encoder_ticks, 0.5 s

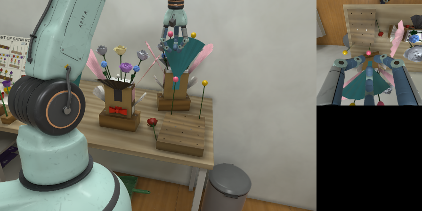R joints 53 22 77 4 72 -85, 328 -440 333, 0 -8 -100, 85 52 -4, 24, tips 0 -19 146, 18 10 146, -17 10 146. Torso joints 273. Base. Camera -524 -73 570, 83 -31 -47, -31 -95 7
2654,2301,2924,2093,2871,1077,24,0,-19,146,18,10,146,-17,10,146,273,0,0,2048

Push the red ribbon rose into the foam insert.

2670,2277,3004,2087,2797,1248,9,0,-11,144,9,5,143,-8,5,143,273,0,0,2048
